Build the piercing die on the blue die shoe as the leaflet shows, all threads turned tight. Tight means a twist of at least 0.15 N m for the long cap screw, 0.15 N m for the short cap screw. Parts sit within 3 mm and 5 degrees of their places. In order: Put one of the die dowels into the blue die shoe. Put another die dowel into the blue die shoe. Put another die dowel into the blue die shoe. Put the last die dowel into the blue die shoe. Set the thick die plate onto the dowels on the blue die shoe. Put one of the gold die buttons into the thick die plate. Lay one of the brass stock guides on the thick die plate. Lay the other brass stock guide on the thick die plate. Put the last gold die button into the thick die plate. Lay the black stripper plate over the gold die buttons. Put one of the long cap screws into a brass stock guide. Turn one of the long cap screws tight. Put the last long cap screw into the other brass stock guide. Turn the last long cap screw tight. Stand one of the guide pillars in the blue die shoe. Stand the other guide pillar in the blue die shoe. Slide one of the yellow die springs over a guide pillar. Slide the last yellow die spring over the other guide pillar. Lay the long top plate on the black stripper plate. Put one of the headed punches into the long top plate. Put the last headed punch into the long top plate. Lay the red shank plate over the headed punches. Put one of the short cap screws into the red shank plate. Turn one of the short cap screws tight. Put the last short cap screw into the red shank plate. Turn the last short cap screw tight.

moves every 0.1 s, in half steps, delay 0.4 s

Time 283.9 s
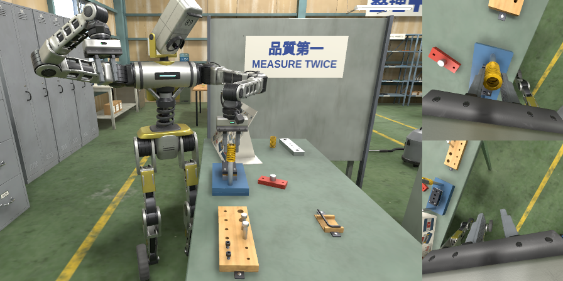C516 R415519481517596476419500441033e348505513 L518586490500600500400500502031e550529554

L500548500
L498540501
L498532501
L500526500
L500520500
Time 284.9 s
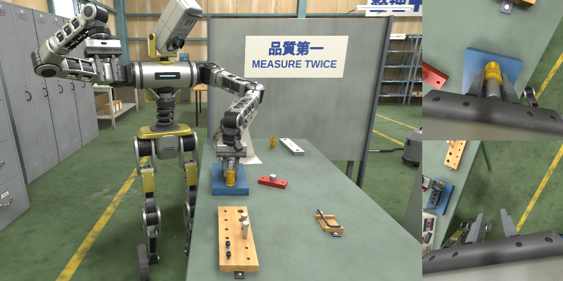C516 R415519481517596476419500441033e348505513 L518609490500600500400500503031e547539554

L500506500500498500515
L500502500
L500484500
L500466500
L500454500
L500444500
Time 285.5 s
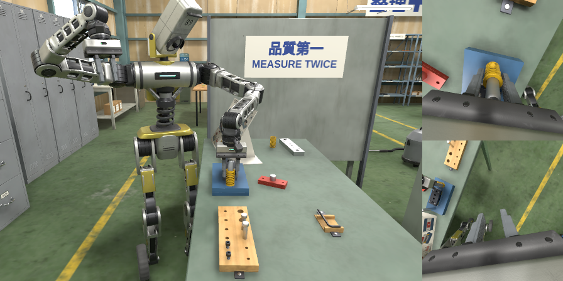C516 R415519481517596476419500441033e348505513 L518610490500600500400500502046e547539554

L500430500
L504426502500500500508
L523450516
L544480531
L564494542e541484547
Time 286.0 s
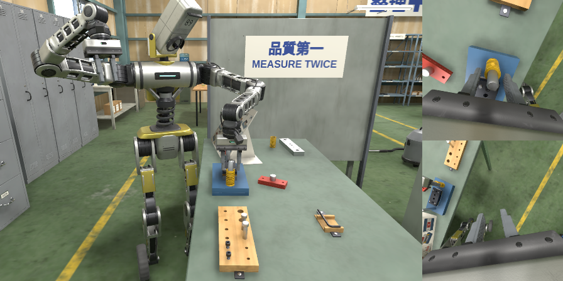C516 R415519481517596476419500441033e348505513 L518598490500600499400500502046e549533554

L574494549e547488563
L581492557e546492570
L586492561
L587492562
L585492566
